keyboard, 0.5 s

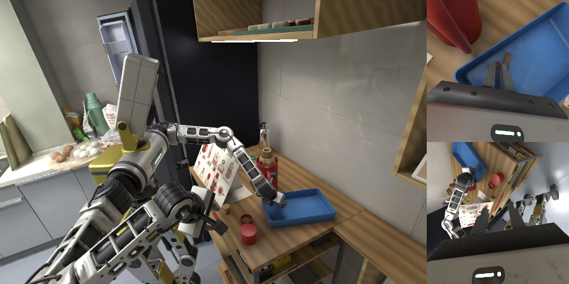R -59 463 442, 27 81 52, -37 59 -72, 42. L 223 771 805, 40 81 44, 74 0 -68, 12. Base. Camera 1630, -5 46 89, 99 12 0

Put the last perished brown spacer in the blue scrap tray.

L> q1 z16
